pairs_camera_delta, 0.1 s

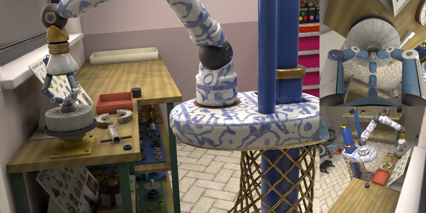R -279 -13 1111, 7 96 28, 97 -13 20, 22, tips 0 -19 133, 16 10 133, -16 10 133. Camera 1225, -7 -96 -28

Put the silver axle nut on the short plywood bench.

position x=+0 y=-1 z=+0 rotation rx=-0.3 ry=-3.8 rz=-1.1 grip=-9 thumb thumb_x=+0 thumb_y=+4 thumb_z=+0 index index_x=-5 index_y=-3 index_z=+0 middle middle_x=+5 middle_y=-3 middle_z=+0
